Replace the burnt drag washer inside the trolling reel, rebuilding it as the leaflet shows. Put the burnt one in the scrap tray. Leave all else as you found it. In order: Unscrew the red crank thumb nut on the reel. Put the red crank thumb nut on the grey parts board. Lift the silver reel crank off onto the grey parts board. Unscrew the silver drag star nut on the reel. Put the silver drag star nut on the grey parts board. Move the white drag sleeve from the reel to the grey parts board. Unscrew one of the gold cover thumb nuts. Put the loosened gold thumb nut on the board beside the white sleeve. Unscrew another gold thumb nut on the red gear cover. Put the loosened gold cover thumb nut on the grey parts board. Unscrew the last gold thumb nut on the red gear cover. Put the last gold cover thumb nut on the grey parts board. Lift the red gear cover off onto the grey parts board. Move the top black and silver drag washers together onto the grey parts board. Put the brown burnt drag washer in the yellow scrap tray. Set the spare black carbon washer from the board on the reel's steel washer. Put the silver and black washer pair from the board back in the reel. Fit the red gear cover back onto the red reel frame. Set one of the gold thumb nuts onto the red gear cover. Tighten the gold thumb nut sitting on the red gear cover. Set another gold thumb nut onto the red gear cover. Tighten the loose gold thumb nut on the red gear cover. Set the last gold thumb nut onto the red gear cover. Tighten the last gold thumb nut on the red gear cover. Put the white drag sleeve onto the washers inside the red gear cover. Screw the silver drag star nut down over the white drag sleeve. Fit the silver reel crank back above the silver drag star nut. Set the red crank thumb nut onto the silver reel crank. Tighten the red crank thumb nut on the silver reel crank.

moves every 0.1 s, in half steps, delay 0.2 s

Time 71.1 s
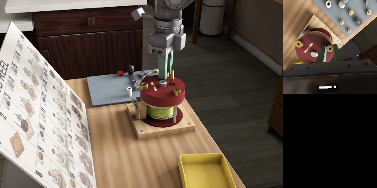C532 R516601436500600500536500593020e582478423

R501498499500380500500
R501498499500378500500
R501498499500378500500
R501498499500378500500
R501498499500378500500
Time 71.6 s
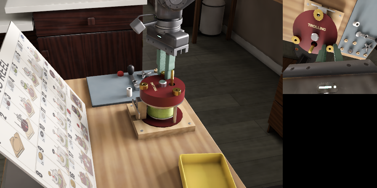C532 R516601436500600500424500565020e582478423

R501498499500378500500
R503498500500378500500
R503498500500378500500
R501498499500378500500
R501498499500378500500
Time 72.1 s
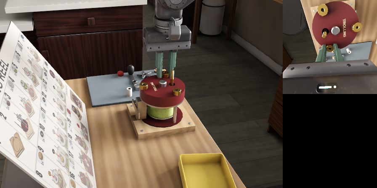C532 R516601436500600500409500459020e582478423

R501498499500378500500
R503498500500406500500
R503498500500454500500
hold
hold
